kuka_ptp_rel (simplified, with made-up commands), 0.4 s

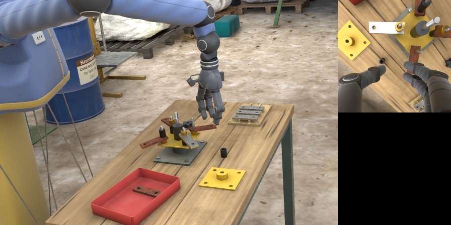R joints 108 34 -121 96 -70 15 31, 805 -225 141, -4 0 -100, -49 87 2, 41, tips 0 -33 176, 15 31 178, -15 32 178. Torso joints 729. Base. Camera 974 -1810 816, -18 91 -37, 98 15 -12

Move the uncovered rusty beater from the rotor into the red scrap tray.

PTP_REL {A1 -2.94, A2 -3.75, A3 -0.05, A4 2.83, A5 0.12, A6 -2.60, A7 6.40}
GRIP(41.7)
